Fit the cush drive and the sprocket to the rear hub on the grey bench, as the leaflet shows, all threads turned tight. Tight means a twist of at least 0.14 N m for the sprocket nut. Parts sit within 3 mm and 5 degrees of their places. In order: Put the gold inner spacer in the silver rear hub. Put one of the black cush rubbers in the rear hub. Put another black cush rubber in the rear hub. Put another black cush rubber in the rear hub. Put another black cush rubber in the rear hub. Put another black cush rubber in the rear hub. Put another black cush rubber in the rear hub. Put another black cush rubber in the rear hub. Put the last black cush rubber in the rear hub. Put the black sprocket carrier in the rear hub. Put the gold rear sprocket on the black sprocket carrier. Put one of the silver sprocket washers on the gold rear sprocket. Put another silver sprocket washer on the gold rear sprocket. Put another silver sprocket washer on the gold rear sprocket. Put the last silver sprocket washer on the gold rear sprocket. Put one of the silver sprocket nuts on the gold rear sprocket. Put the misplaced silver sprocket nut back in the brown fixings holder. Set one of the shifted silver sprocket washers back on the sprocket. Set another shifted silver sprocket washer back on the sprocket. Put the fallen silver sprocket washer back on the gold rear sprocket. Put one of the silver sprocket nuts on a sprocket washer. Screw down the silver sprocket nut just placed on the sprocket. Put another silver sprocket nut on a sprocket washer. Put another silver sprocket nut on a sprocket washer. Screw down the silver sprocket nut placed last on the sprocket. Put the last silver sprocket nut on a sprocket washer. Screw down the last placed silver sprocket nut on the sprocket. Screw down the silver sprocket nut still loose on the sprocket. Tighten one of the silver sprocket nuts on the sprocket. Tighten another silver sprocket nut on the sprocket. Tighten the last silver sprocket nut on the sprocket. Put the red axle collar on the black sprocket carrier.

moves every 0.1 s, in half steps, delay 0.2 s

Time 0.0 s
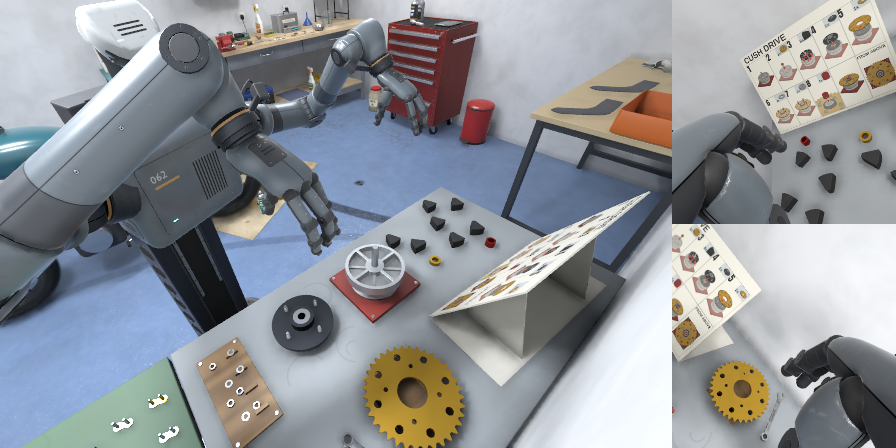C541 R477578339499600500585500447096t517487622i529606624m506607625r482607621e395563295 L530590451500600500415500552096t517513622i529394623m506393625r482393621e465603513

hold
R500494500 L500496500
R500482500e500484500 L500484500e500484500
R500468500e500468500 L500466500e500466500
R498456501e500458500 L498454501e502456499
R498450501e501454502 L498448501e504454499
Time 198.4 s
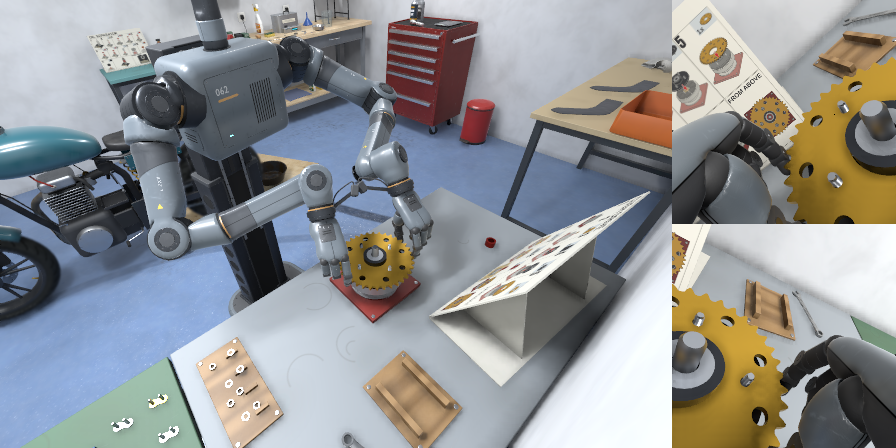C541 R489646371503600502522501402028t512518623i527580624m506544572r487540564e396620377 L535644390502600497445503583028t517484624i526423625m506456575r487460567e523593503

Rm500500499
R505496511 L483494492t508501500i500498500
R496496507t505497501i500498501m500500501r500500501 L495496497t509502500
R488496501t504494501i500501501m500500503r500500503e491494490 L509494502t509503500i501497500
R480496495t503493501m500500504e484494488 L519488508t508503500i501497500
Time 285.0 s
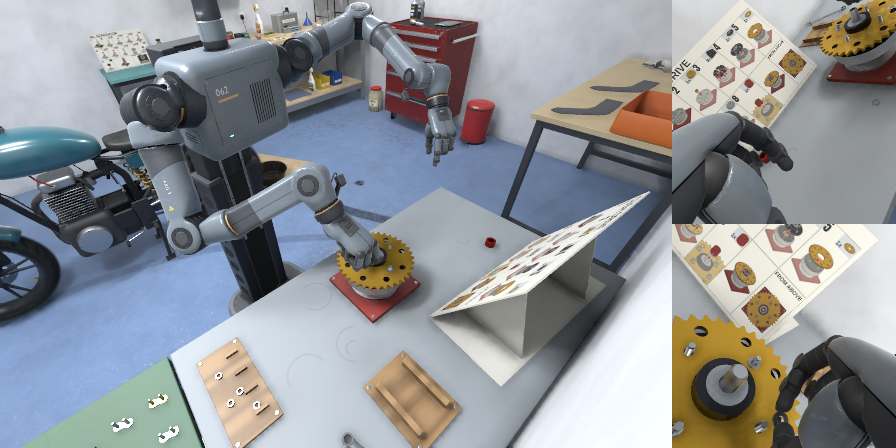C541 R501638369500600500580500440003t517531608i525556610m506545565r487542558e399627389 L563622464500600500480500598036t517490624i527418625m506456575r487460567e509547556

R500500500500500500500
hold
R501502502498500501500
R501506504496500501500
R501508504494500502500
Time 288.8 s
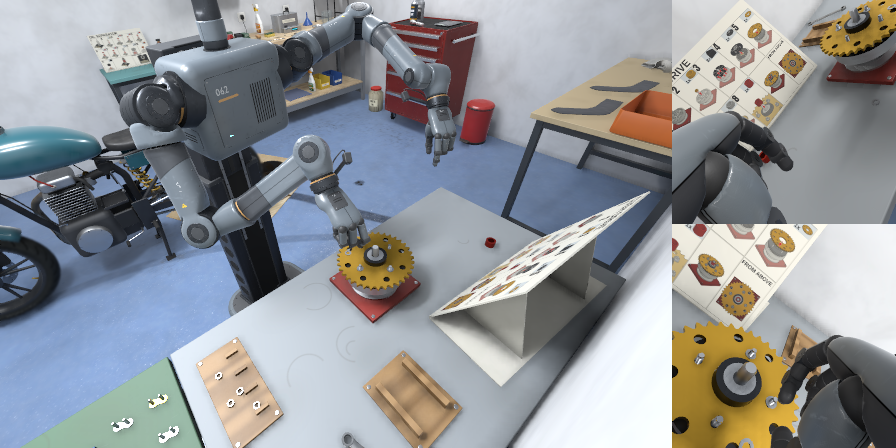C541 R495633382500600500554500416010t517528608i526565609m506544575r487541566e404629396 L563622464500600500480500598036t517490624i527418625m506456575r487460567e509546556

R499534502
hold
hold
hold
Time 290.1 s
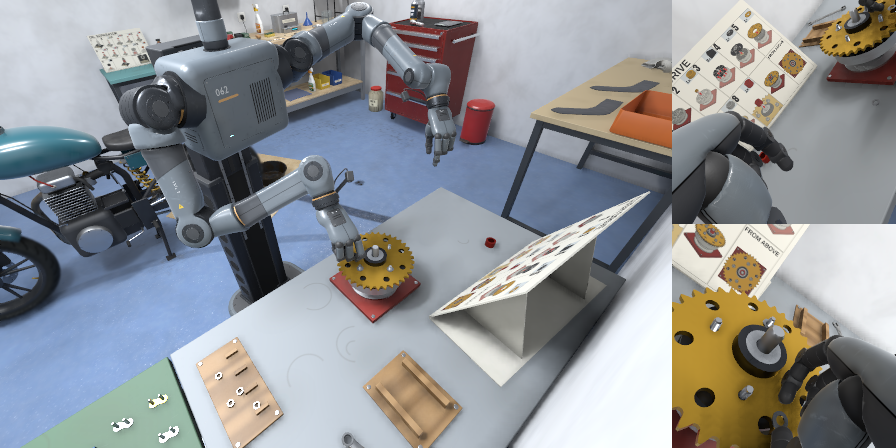C541 R494645383500600500549500413010t517528608i526564609m506544575r487541566e398631399 L563622464500600500480500598036t517490624i527418625m506456575r487460567e509546556

hold
Ri500501500
hold
Rt499500500
Rt500501500i500499500
Rt500505500i500495500
hold
R498502501i500495500
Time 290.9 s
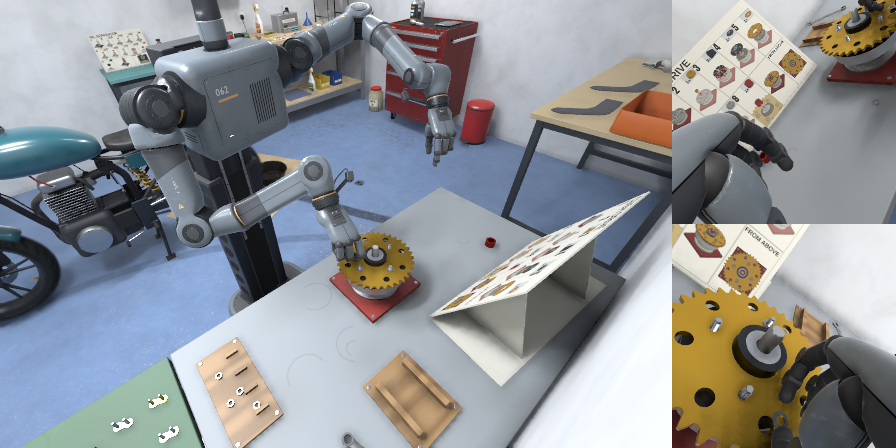C541 R494645383500600500549500413009t517529608i525564609m506544575r487541566e398631399 L563622464500600500480500598036t517490624i527418625m506456575r487460567e509546556

Ri500495500
R500504500i500495500
Rt500497500i500499500
Rt500501499i500498499m500500499r500500499
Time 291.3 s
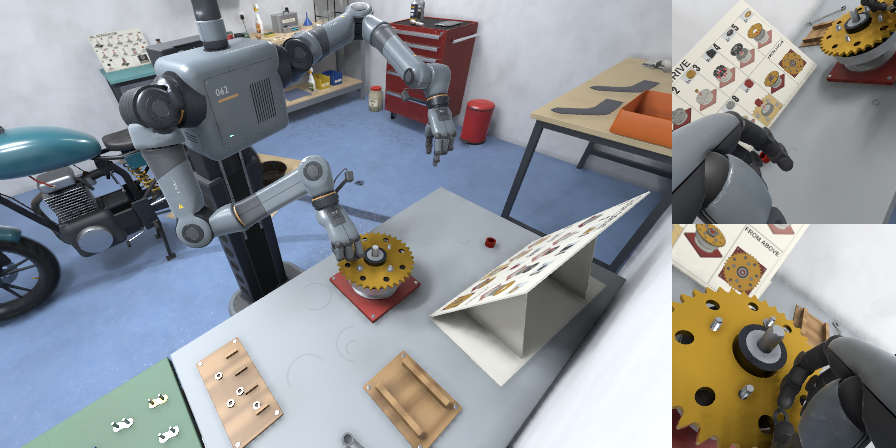C541 R494645383500600500549500413002t518532608i525558609m506544575r487541566e398631399 L563622464500600500480500598036t517490624i527418625m506456575r487460567e509546556

Rt500503498i500497498m500500497r500500497
Rt500504499i500496499
Rm500500497r500500497
Rm500500497r500500497
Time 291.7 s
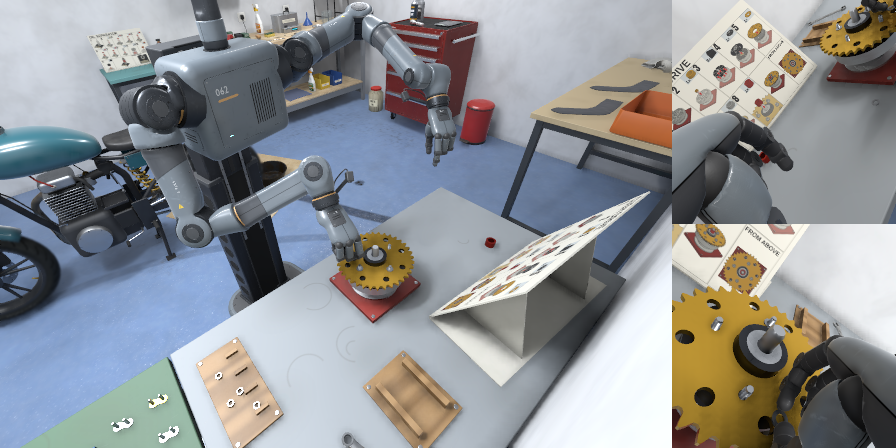C541 R494645383500600500549500413002t517532607i525557609m506544573r487541565e398631399 L563622464500600500480500598036t517490624i527418625m506456575r487460567e509546556

Ri500496498m500500497
R500500500m500500497r500500497
R500492500
R498480501m500500497r500501497
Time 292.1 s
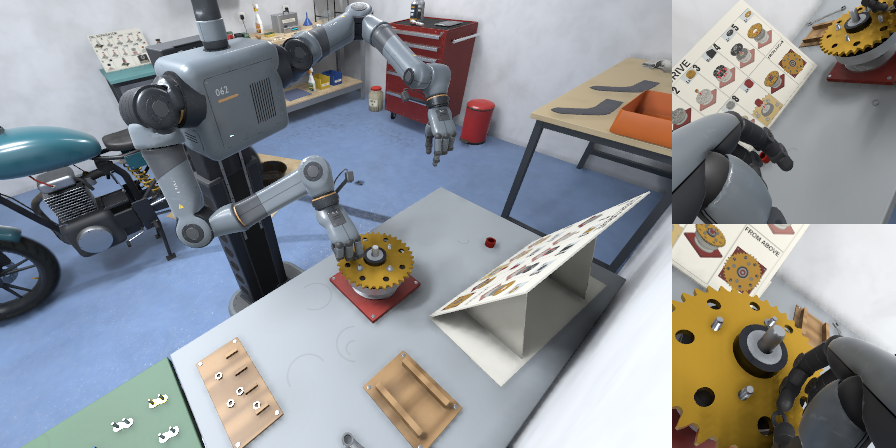C541 R494645383500600500549499413002t517532608i525557609m506544570r487541561e398631399 L563622464500600500480500598036t517490624i527418625m506456575r487460567e509546556

R500468500500494500500
R502458501500488500500
R504464501500478500500
R505480503501468502500
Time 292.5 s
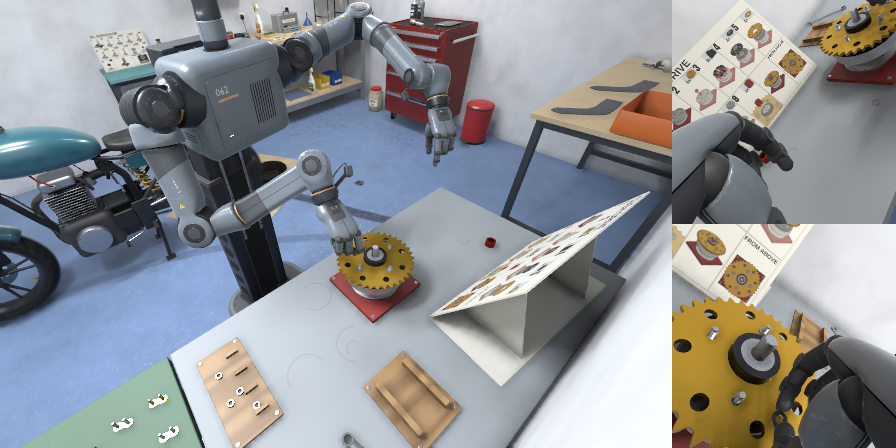C541 R494638383500600500553500415002t517532608i525557609m506544566r487542558e400630398 L563622464500600500480500598036t517490624i527418625m506456575r487460567e509547556

R505488503500464500500
R505492503500462500500
R505496503502462499500
R507496502502464499500
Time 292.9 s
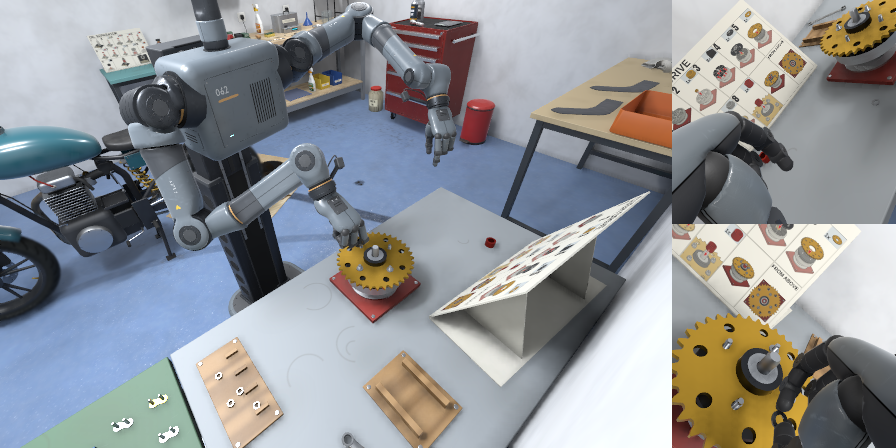C541 R495635384500600500571500429002t517532608i525557609m506544566r487542558e399629395 L563622464500600500480500598036t517490624i527418625m506456575r487460567e509546556

R507496502500464500500
R507496502500464500500
R505498503500464500500e489488474
R505498505500462500500
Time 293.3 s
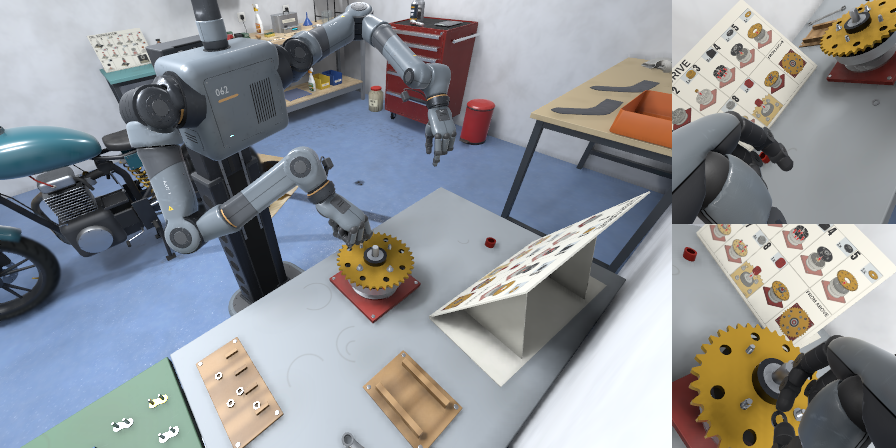C541 R497634385500600500589500455002t517532608i525557609m506544566r487542558e396628390 L563622464500600500480500598036t517490624i527418625m506456575r487460567e509546556

R507498502502462499500
R507498502502464499500
R507498502500464500500
R505500503500464500500
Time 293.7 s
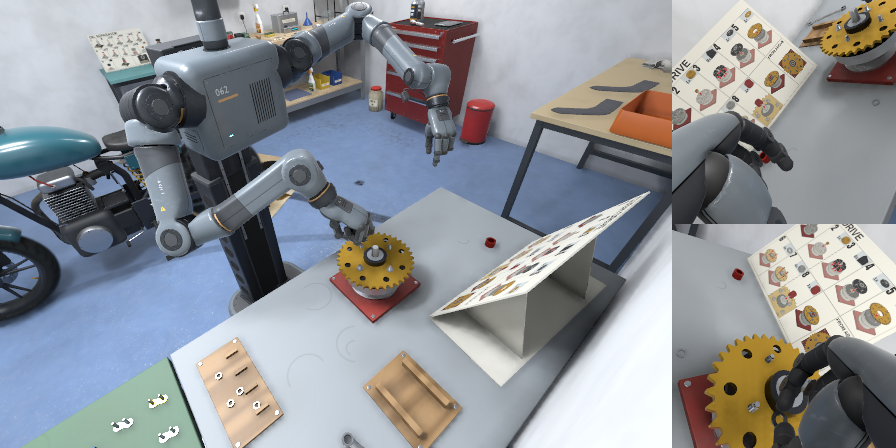C541 R498634385500600500598500479002t517532608i525557609m506544566r487542558e394626385 L563622464500600500480500598036t517490624i527418625m506456575r487460567e509546556

R505500503502464499500
R507500502502464499500
R507500502500464500500
R505500505500464500500
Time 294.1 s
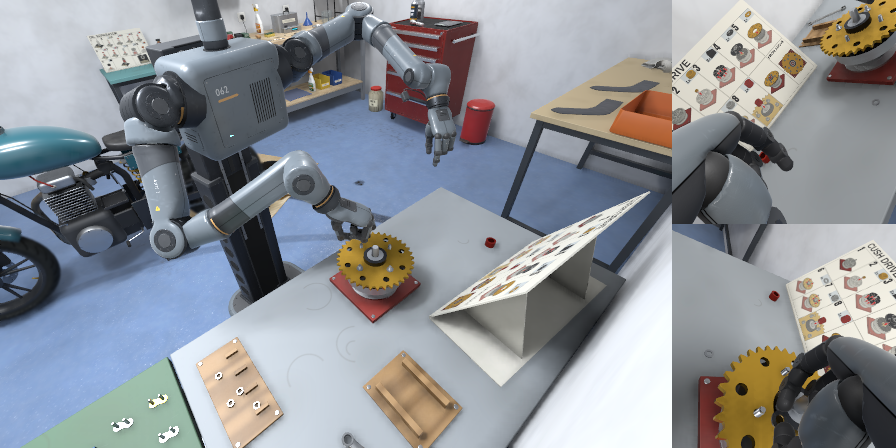C541 R499634386500600500600500506002t517532608i525557609m506544566r487542558e394623381 L563622464500600500480500598036t517490624i527418625m506456575r487460567e509546556

R505500505502464499500
R507500502502464499500
R507500502500464500500
R505500503500464500500
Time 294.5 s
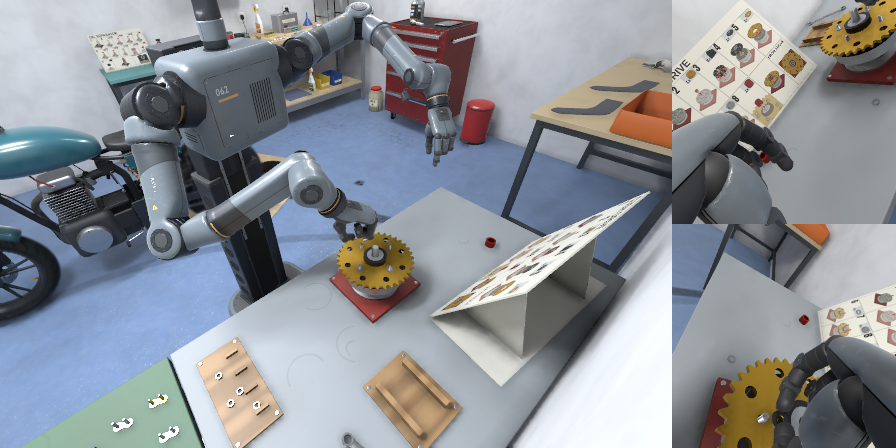C541 R501634387500600500594500534002t517532608i525557609m506544566r487542558e396620377 L563622464500600500480500598036t517490624i527418625m506456575r487460567e509546556

R505500503500464500500t502504498m500501499
R507500502500462500500
R507502502500462500500
R507504502502464499500
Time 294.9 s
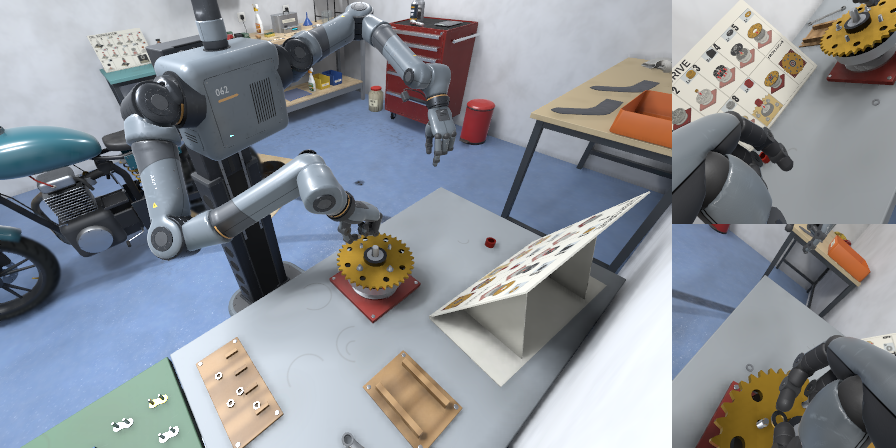C541 R502634388500600500581500559003t517532608i525557609m506545566r487542558e400616373 L563622464500600500480500598036t517490624i527418625m506456575r487460567e509546556

R505504505502464499500
R505504505500464500500
R507506504500464500500
R507508502500466500500
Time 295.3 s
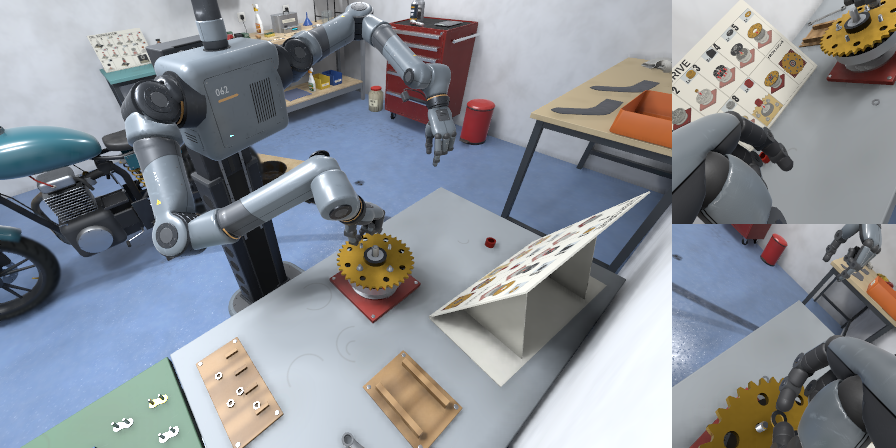C541 R504635388500600501561500579003t518532608i525557609m506545565r487542558e406612371 L563622464500600500480500598036t517490624i527418625m506456575r487460567e509546556

R505512503500472500500
R502518501500482500500
R500516500500490500500
R500506500500496500500
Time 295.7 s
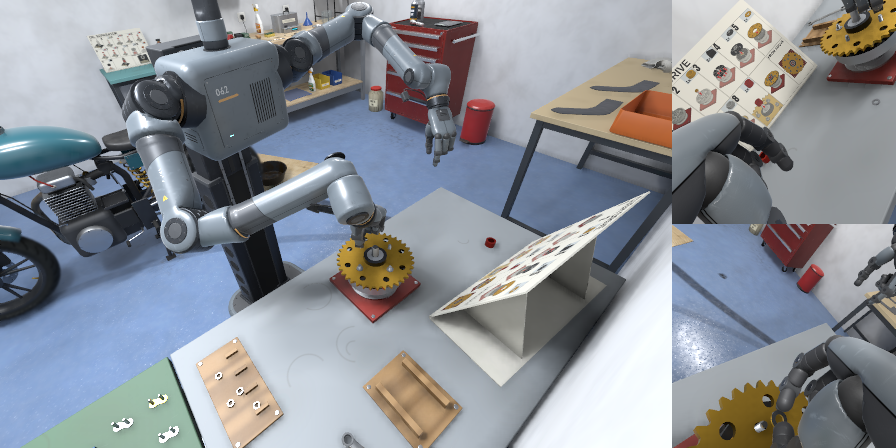C541 R505638389500600500540500592003t518532608i525557609m506545565r487542558e412609370 L563622464500600500480500598036t517490624i527418625m506456575r487460567e509546556

hold
hold
R499500502
R497504503
R494508502498500501500
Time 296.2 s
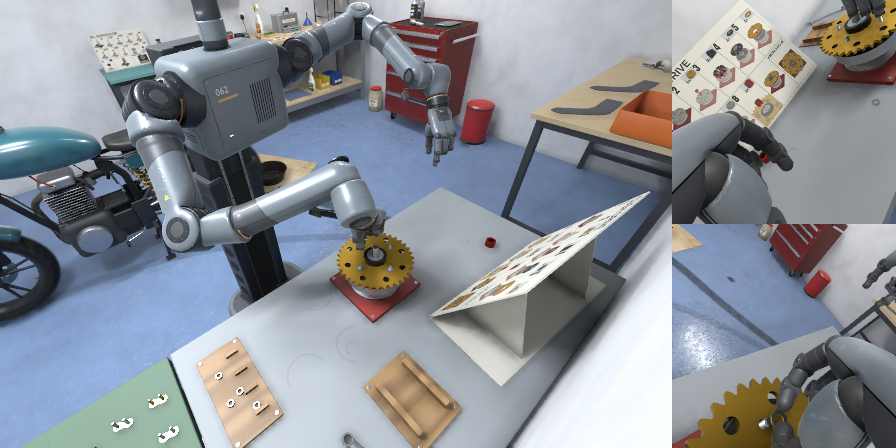C541 R505639389500600500538500592003t518532608i525557609m506545565r487542558e413609370 L563622464500600500480500598036t517490624i527418625m506456575r487460567e509546556

R496510501
R496512501
R498512501
R500512500
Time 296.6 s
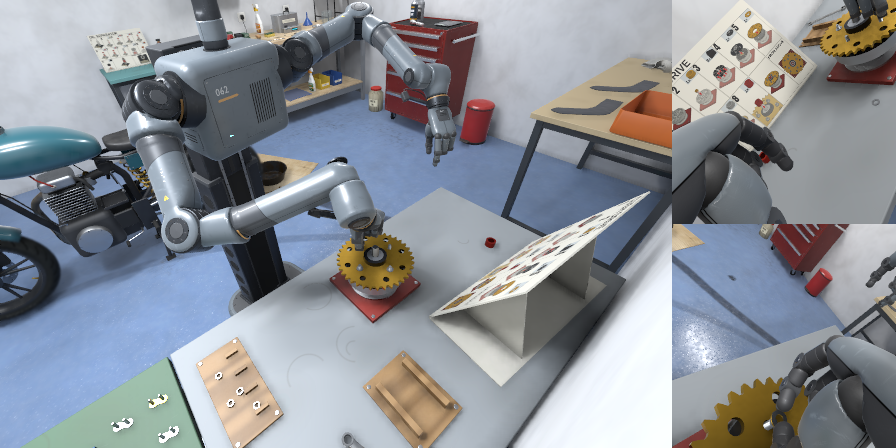C541 R504641390500600500538500592003t518532608i525557609m506545565r487542558e412609370 L563622464500600500480500598036t517490624i527418625m506456575r487460567e509546556

R500508500
hold
hold
Rt501503499i500498499
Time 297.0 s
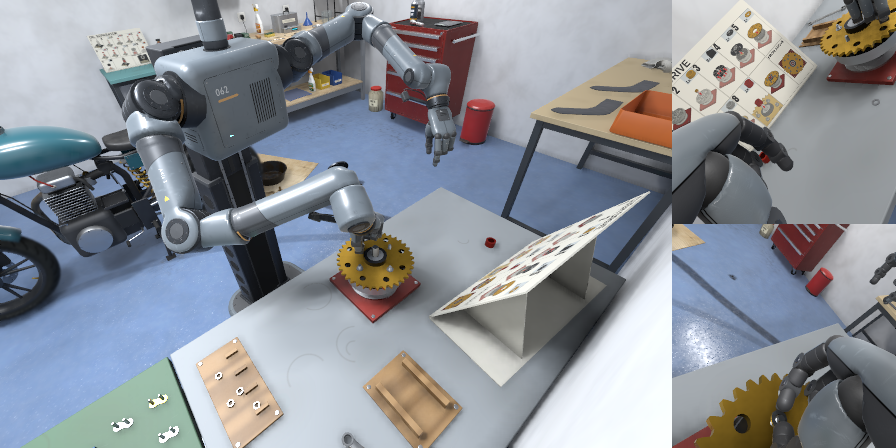C541 R504643390500600500538500592003t518532608i525557609m506545565r487542558e412610371 L563622464500600500480500598036t517490624i527418625m506456575r487460567e509546556

Rt500501500i500499500
Rt500499500i500501500
Rt500498500i500502500
Rt500497500i500503500
Rt500497500i501506500m500499504r500499503
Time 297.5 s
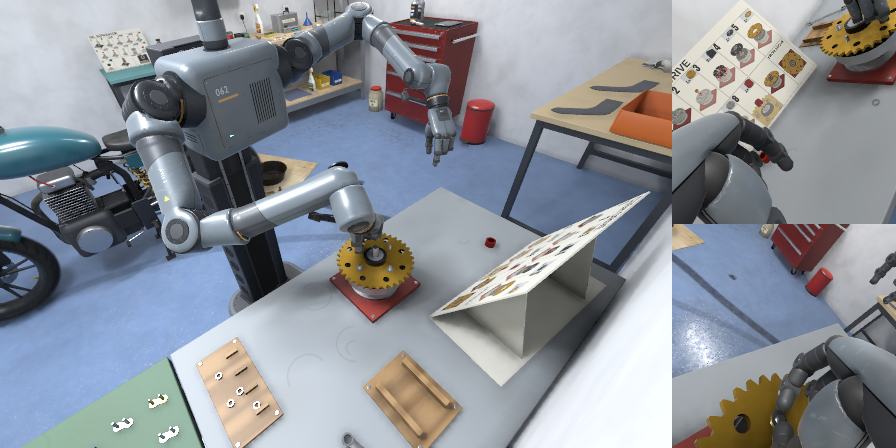C541 R504643390500600500538500592003t518531608i525557609m506545565r487542558e412610371 L563622464500600500480500598036t517490624i527418625m506456575r487460567e509546556

Rt500499500m500500505r500499505
Rm500500506r500499506
Rm500500505r500499505
Rm500499504r500500504
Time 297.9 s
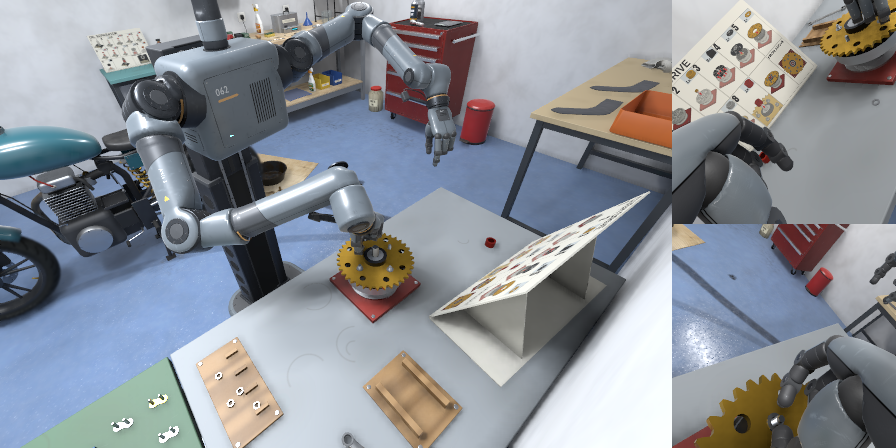C541 R504643390500600500538500592008t518529608i525562609m506544568r487541561e412610371 L563622464500600500480500598036t517490624i527418625m506456575r487460567e509546556

Rm500499503
hold
Rm500500501
Li500499500
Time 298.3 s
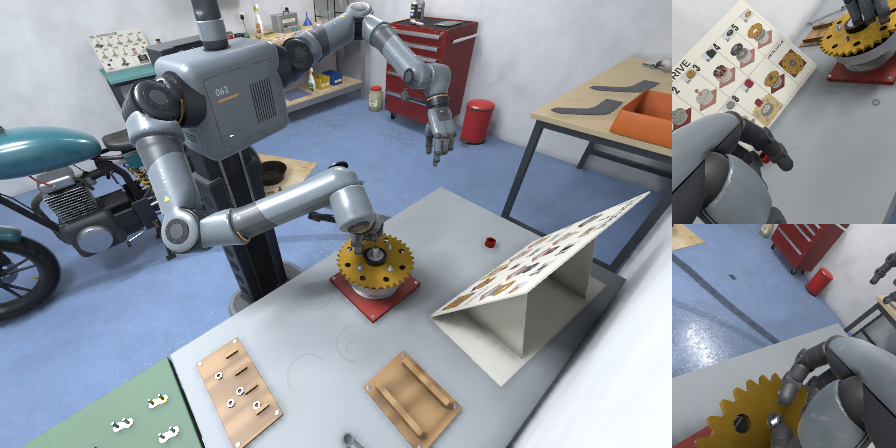C541 R504643390500600500538500592008t518529608i525563609m506544575r487541567e412610371 L563622464500600500480500598036t517490624i527418625m506456575r487460567e509546556

Lt500504501i500494501
Lt500512501i501486501
Lt500519499i502480499
Lt501519497i502483497
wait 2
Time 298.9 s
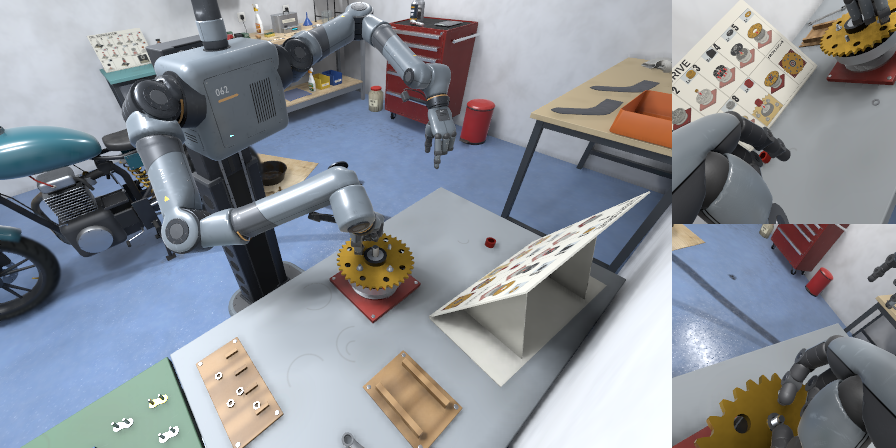C541 R504643390500600500538500592008t518529608i525563609m506544575r487541567e412610371 L563622464500600500480500598059t516504624i528401626m506456575r487460567e509546556

Li500498500
Lt500501500
hold
hold
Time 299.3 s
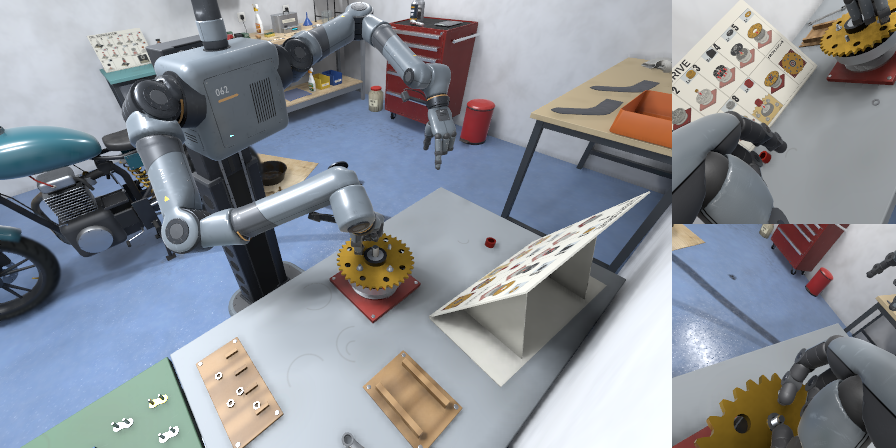C541 R504643390500600500538500592008t518529608i525563609m506544575r487541567e412610371 L563622464500600500480500598071t517513622i529394623m506456575r487460567e509546556

hold
R500474500 L497480495500498500500t500496501i500504501
R498446499 L490468486500494500500t500490502i499510502
R492422492500504500500 L474490465500486500500t500489502i499512501
R485412481500510500500 L458524443500480500500t500488501i499513498
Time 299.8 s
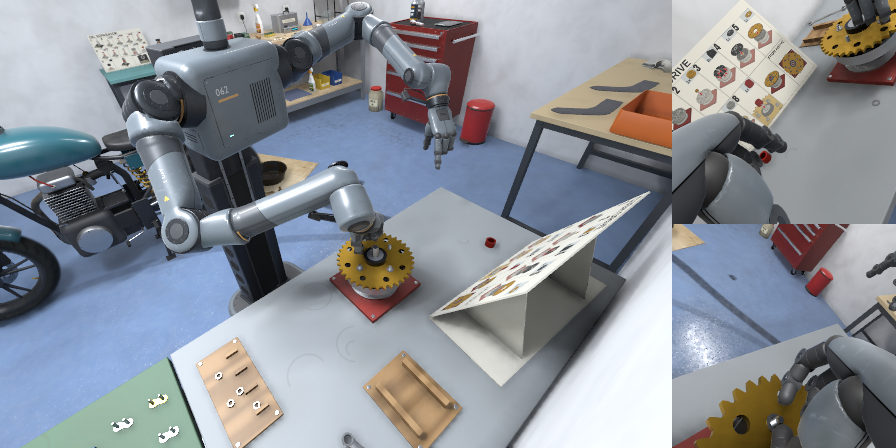C541 R504641390500600500539500592008t518529608i525563609m506544575r487541567e412609370 L563620464500600500479500598070t517513622i529395624m506456575r487460567e509546556

R469434461500522500500 L451544432500476500500t500489496i499510494
R453466438500532500500 L452554430500476500500t500490492i500511488
R444488428502536499500e429514490 L450556428500476500500t500489486i499512486
R442496429502536501500e429514496 L450556428499474498500t500489487i499511490
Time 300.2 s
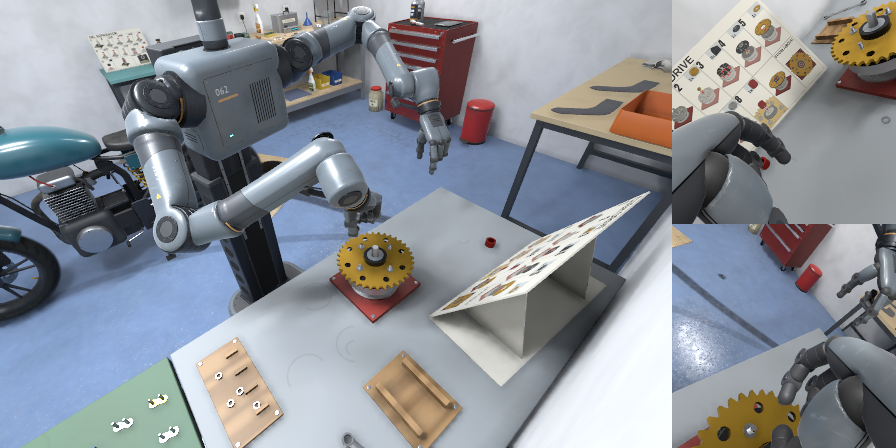C541 R501624385500600499546501589008t518529608i525563609m506544575r487541567e409606366 L555623453500600500466500594048t517498624i527412623m506456575r487460567e511551554

R442498430501538502500e429510496 L453554432498474499500t500489491i499510495
R442498429498538501500e429506498 L453556434498474499500t500490496i499509499
R442500429500538500500 L453556432499474498500t500490498i500506499
R442500429501536502500 L453558432500476500500t500491499i500505499
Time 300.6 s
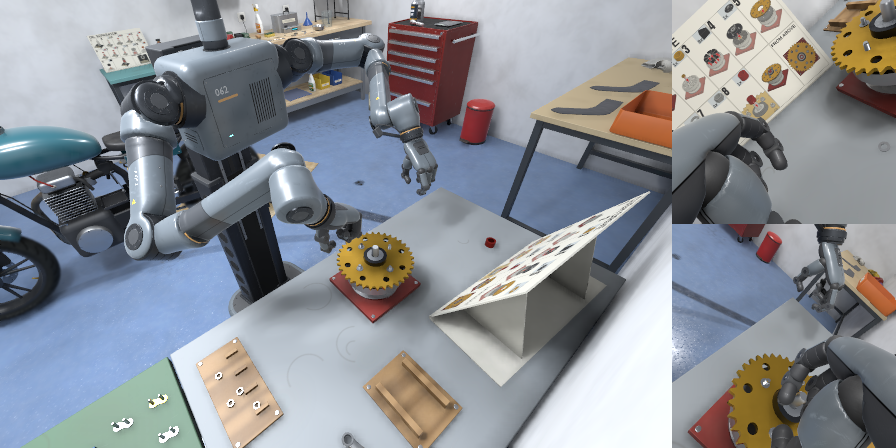C541 R488623369500600500569500572008t518529608i525563609m506544575r487541567e394608364 L545636438500600500449500586027t518484609i526426610m506456575r487460567e517571547

R444500428501536502500 L453558432500476500500t500499500i500501499
R444500430500536500500 L456558435499476498500t500504500i500501500m500500498r500500498
R442500430500538500500 L463564448499480498500t500502500i500503500m500500499r500500499e485566436
R442498430500538500500 L471566462499486498500t500497500m500500501r500500501
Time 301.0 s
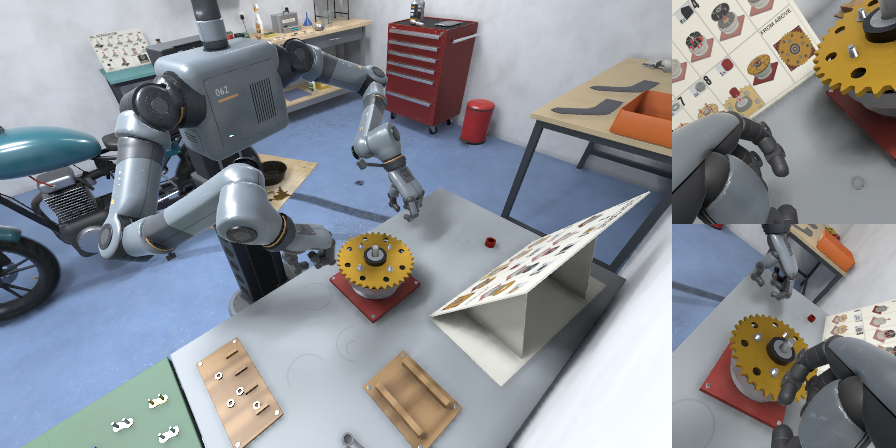C541 R474623352500600500588500547008t518529608i525563609m506544575r487541567e376609366 L534651421500600500431500573014t518475608i526433608m506456575r487460567e517597528

R442498430498536501500 L484556479t500496500m500500501r500500501
R445498432498536501500 L494544493500498500500i500500501
R450498437501534502500 L500524500i500501500m500500499r500500499
R457500447501528502500 L501508502i500500501m500501500r500500499
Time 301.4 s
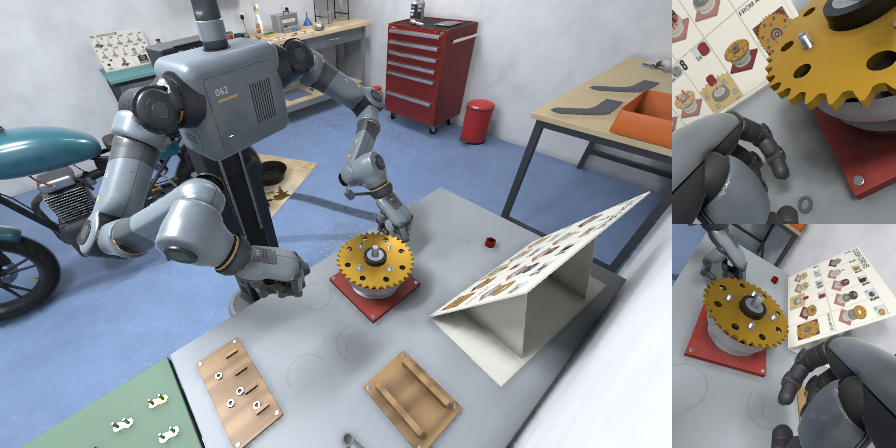C541 R463622338500600500597500523008t518529608i525563609m506544575r487541567e368609368 L529662414501600500425500566012t518474608i526435609m506456575r487460567e514604521

R475500467500516500500 Li500502499m500500499
R491500490500506500500 Lt500499500i500499500m500500501r500500501
Lr500500501
R502500501498500501500 Li500499500
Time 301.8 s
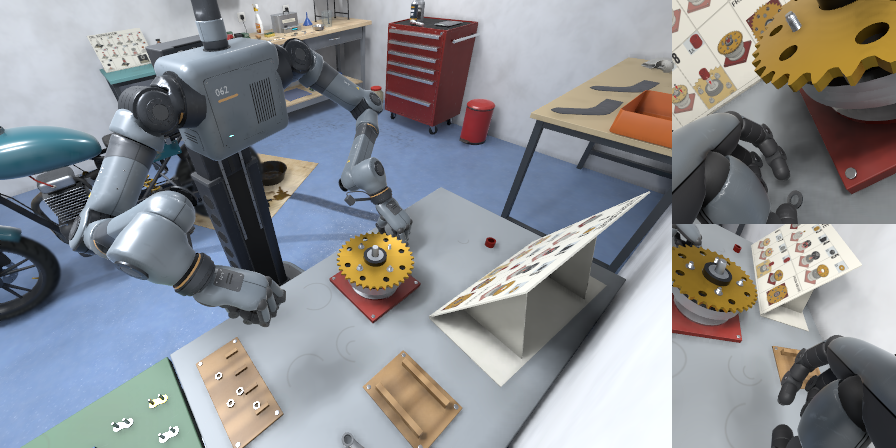C541 R454622327500600501600500503008t518529608i525563609m506544575r487541567e363608369 L529666414500600500425500566011t518473608i526436609m506457575r487460566e513605521

hold
hold
hold
L500504500
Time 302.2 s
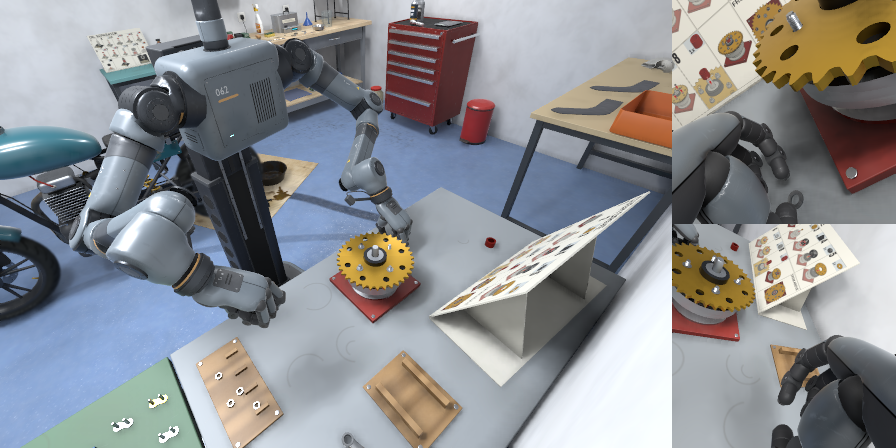C541 R454622327500600500600500502008t518529608i525563609m506544575r487541567e363608369 L529666414500600500425500566010t518473608i526435609m506456575r487460567e514605521

L500508500
L500510500
L500510500
L500508500
L500508500
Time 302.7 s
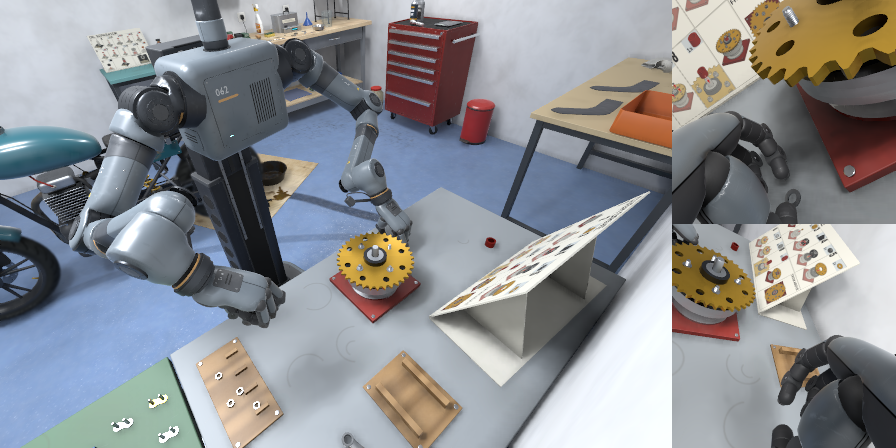C541 R454622327500600500600500502008t518529608i525563609m506544575r487541567e363608369 L529667414500600500425500566010t518473608i526435609m506456575r487460567e513606521

L500508500
L500508500
L500500500
hold
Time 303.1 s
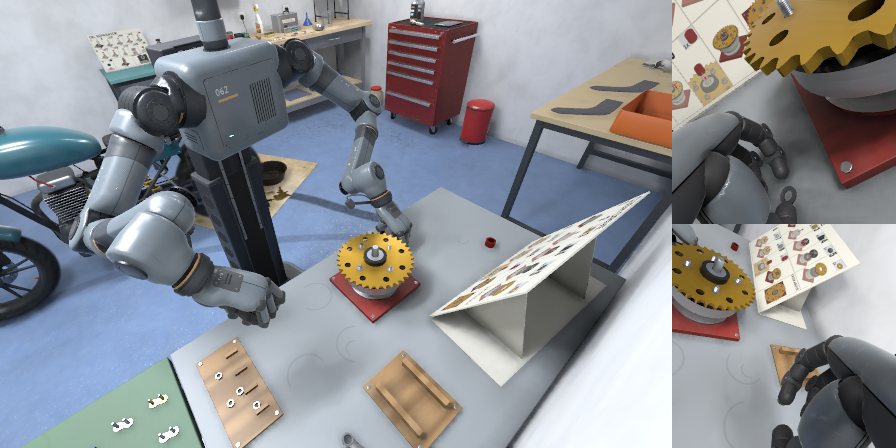C541 R454622327500600500600500502008t518529608i525563609m506544575r487541567e363608369 L529669414500600500425500566010t518472607i526435609m506456575r487460567e513607520

hold
hold
Lt499499500
hold
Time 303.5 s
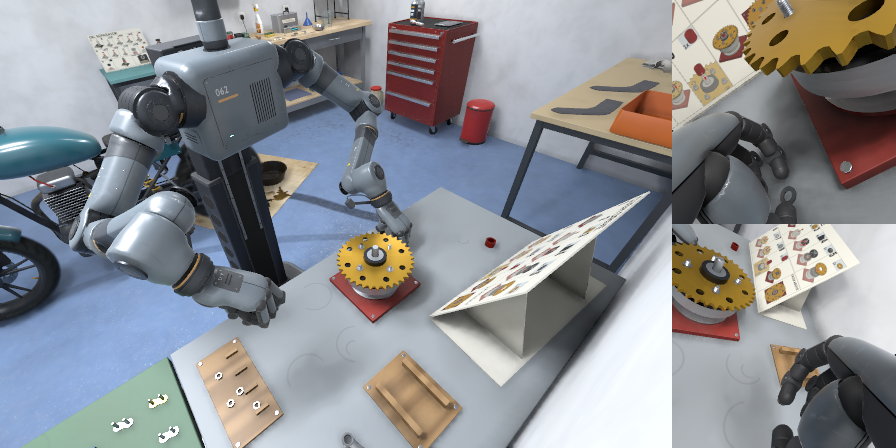C541 R454622327500600500600500502008t518529608i525563609m506544575r487541567e363608369 L529669414500600500425500566010t518472607i526435609m506456575r487460567e513607521

Lt500496500i500504500
Lt500496500
L500502500i499505500
Lt500498500i499505500
L500504500
Lt500499500i499504500
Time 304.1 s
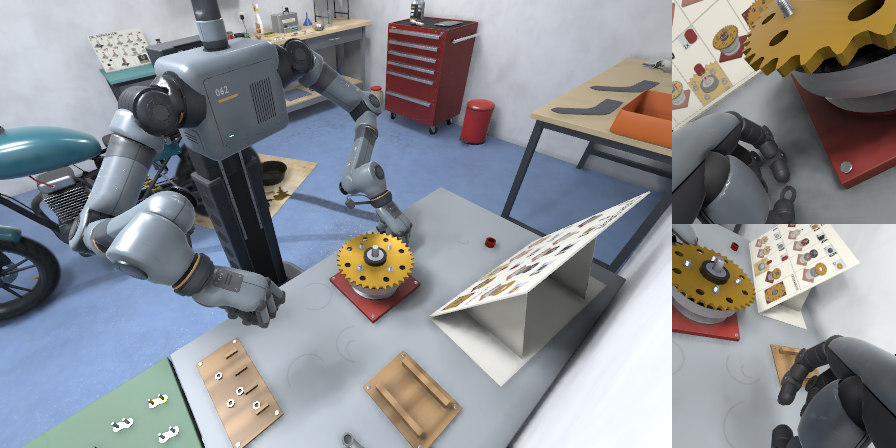C541 R454622327500600500600500502008t518529608i525563609m506544575r487541567e363608369 L529669414500600500425500566004t517468607i525440609m506456575r487460567e513607520

Lt500501500i500501500m500500499
Lt501499499i500502499m500500497r500500498
Lt501498499i500503498r500500497
L499502502t501496499i500504499m500500497
Lm500500497r500500497
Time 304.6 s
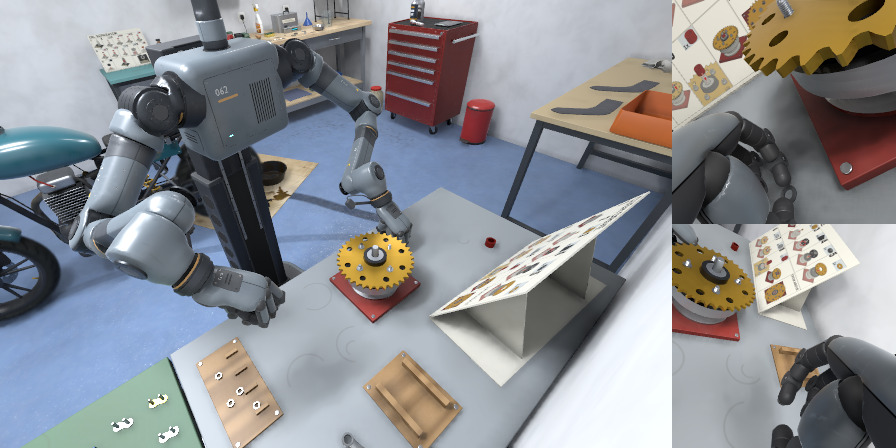C541 R454622327500600500600500502008t518529608i525563609m506544575r487541567e363608369 L529669414500600500425500566002t517468607i525443608m506456574r487460566e513607520

Lm500500497r500500497
Lm500500497
L500496500m500500497r500500497
L500486500
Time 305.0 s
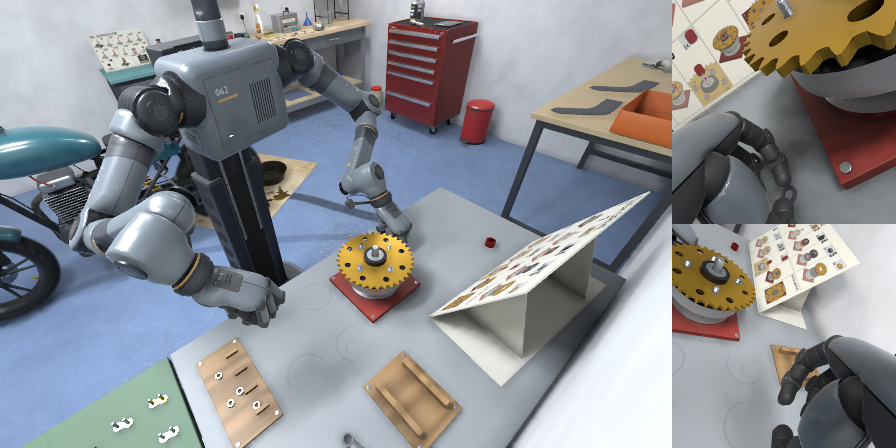C541 R454622327500600500600500502008t518529608i525563609m506544575r487541567e363608369 L529669414500600500425500566002t517468607i525443609m506456570r487460563e513607520

L500468500m500500497r500499497
L500444500500502500500
L501420498500506500500
L500404494500512500500e528456505
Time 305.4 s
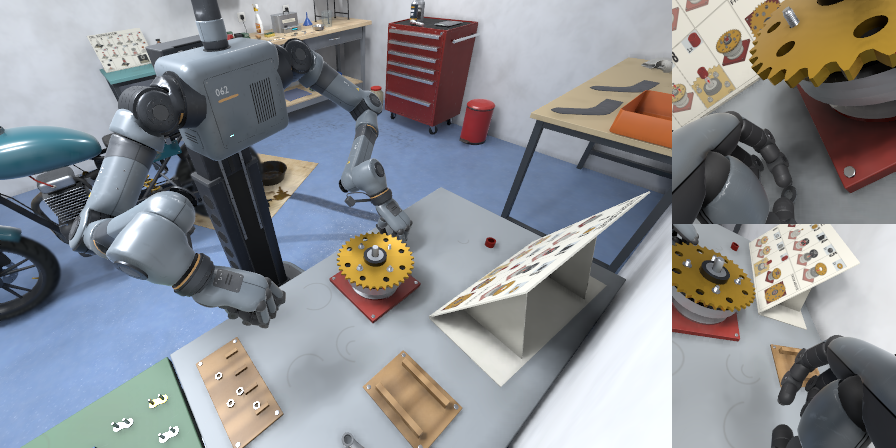C541 R454622327500600500600500502008t518529608i525563609m506544575r487541567e363608369 L529666414500600500425500566002t517468607i525443609m506456567r487460560e513606521

L498398484500516500500e531452494
L497404466500518500500
L491418442501518502500
L487434421502518501500
